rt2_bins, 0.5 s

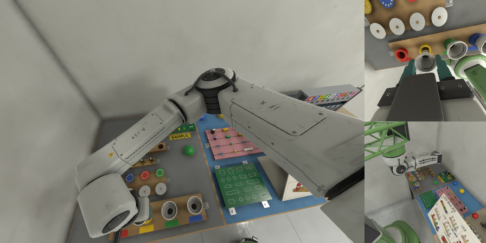R 611 243 114, 0 0 -100, -41 -91 0, 53. Base. Camera 506 152 616, 53 -35 -77, -55 -83 0

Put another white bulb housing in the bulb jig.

0 128 128 102 128 128 128 119 128 128 128
